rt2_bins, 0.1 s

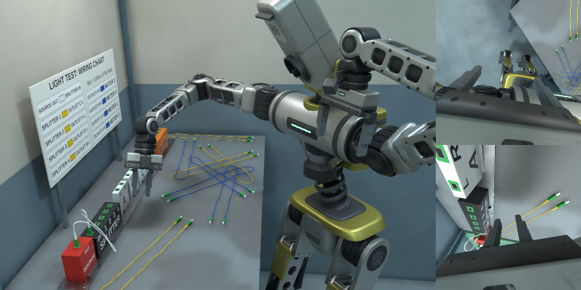R 459 -327 111, 31 33 -89, -94 25 -23, 30. L 159 176 387, 8 -5 -100, -1 -100 5, 110. Base. Camera 792 742 726, -46 -80 -39, -86 51 -3

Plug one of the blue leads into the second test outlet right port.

0 117 118 124 147 126 105 185 128 128 128 128 128 128 0 128 128 128
